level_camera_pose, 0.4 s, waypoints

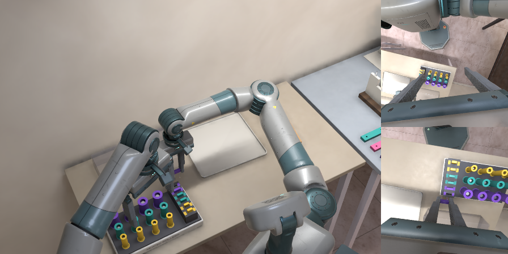R -106 1386 1062, 0 100 0, -89 0 -46, 27. L -144 1062 704, 0 100 0, -65 0 -76, 128. Base. Camera 1550, -3 74 68, 100 4 0
R474847515500600500411500454027 L464765426500600500435500424128 B500500500

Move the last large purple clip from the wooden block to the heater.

R470851512500600500411500454000
